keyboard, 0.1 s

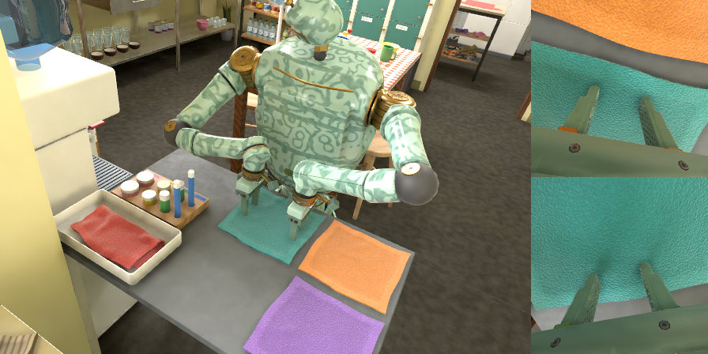R 36 796 944, 1 100 0, -51 0 -86, 50. L 183 796 851, 1 100 1, -50 1 -87, 49. Base. Camera 816, 6 58 81, 99 -11 0

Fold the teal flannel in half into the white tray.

R> f1 L> f2
